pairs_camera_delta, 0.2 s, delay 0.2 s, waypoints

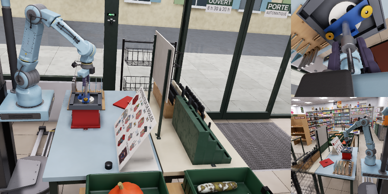R -341 -88 1478, -9 90 42, -24 39 -89, 31. Base. Camera 1625, 9 -90 -42

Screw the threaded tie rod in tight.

position x=-13 y=+0 z=-3 rotation rx=+4.3 ry=-41.4 rz=-19.1
